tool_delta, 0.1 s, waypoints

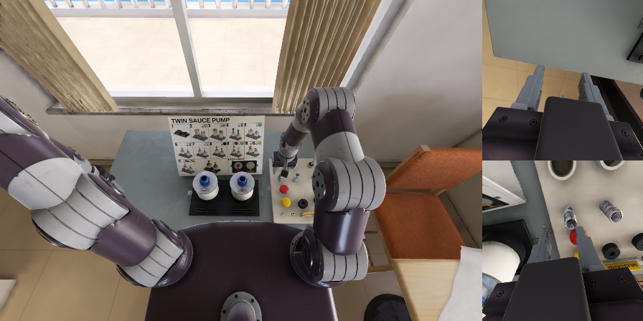R 177 761 417, 0 100 -1, 100 0 0, 40. L -465 649 263, 1 100 -1, 100 -1 2, 54. Base. Head 0 58. Camera 863, 0 85 53, 100 0 0

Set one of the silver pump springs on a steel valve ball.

R504512507498501500500 L500500500500500500500 B500499500 E499500
